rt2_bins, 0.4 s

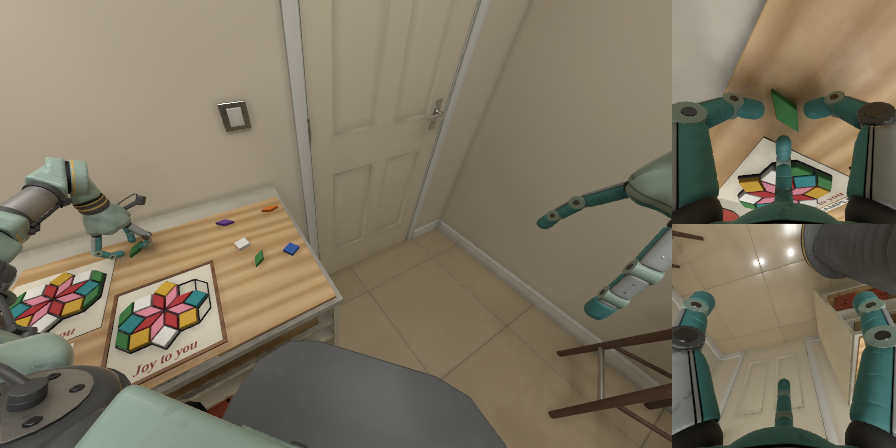R 361 -254 298, 0 0 -100, 0 100 0, 142, tips 0 -82 147, 71 41 147, -71 41 147. L 361 716 25, 0 -1 -100, 34 -94 1, 44, tips 0 30 133, 26 -15 133, -26 -15 133. Base. Camera 104 24 524, 71 20 -68, 27 -96 0

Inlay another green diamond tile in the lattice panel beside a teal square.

0 128 128 128 128 128 128 0 128 128 128 128 128 128 128 128 128 129 128 123 128 128 128 197 128 123 128 124 130 128 131 130 128 128 128 128
